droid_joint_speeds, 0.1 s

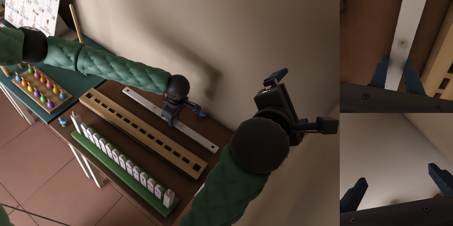R joints 14 10 11 138 14 -80 41, 706 -357 498, 95 -1 -32, -21 -77 -61, 110. L joints 54 20 -82 85 56 -82 -24, 745 -34 45, 0 0 -100, -100 -3 0, 27. Torso joints 901. Camera 257 -351 919, 47 33 -82, 63 -78 5

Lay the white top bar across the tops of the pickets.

[0.00, 0.00, 0.00, -0.01, 0.00, 0.00, 0.00, 0.00, -0.01, 0.19, 0.03, 0.63, -0.01, -0.27, 0.36, 0.84, 0.000]
